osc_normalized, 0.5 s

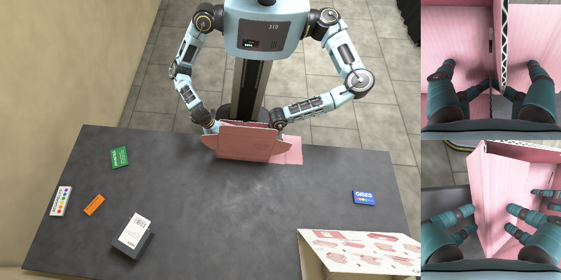R 413 -131 803, 0 41 -91, -1 91 41, 44, tips 18 -30 114, 19 30 114, -19 30 114, -19 -30 114. L 421 96 766, 10 0 -99, -1 100 0, 112, tips 18 67 130, 19 -67 131, -19 -6 125, -19 7 125. Base. Camera 961 -89 1807, -47 -8 -88, -12 99 -3

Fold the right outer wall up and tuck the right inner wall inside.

[0.017, -0.036, -0.177, -0.550, -0.004, -0.010, 0.31, 0.001, 0.041, -0.032, 0.000, 0.000, 0.000, 0.000, -0.039, 0.007, 0.000, 0.035, -0.030, 0.000, 0.000, 0.000, 0.000, 0.000, 0.000, -0.84, 0.000, 0.000, 0.000, 0.000, 0.000, 0.000, 0.000, 0.000, 0.000, 0.000, 0.000, 0.000, 0.000, 0.000, 0.000]
